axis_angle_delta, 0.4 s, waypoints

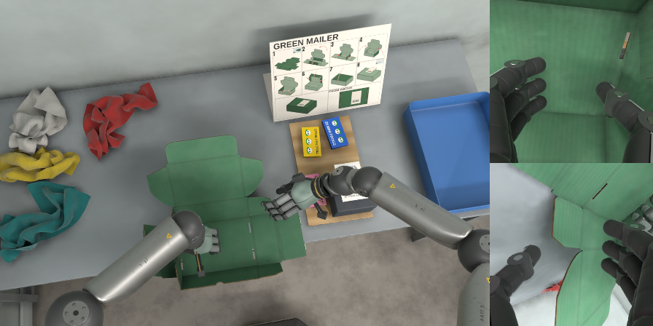R 625 -37 79, 7 71 -70, -69 54 47, 65, tips 0 -42 145, 23 40 147, 0 40 147, -23 40 147. L 535 202 48, -1 0 -100, 1 100 0, 52, tips 0 36 145, 23 -34 146, 0 -34 146, -23 -34 146. Base. Camera 349 106 1302, 31 -6 -95, -17 -99 0

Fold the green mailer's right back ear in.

right position: 0.5 0.9 -0.8; rotation: -0.05 0.65 -0.76 3.3; thumb: 0.0 -0.1 0.0; index: 0.0 0.0 0.0; middle: 0.0 0.0 0.0; ring: 0.0 0.0 0.0
left position: -0.1 0.1 -1.2; rotation: 0.33 -0.93 -0.15 0.1; gripper: 5.2; thumb: 0.0 0.0 0.0; index: 0.0 0.0 0.0; middle: 0.0 -0.1 0.0; ring: 0.0 0.0 0.0
base: 0.0 0.0 0.0
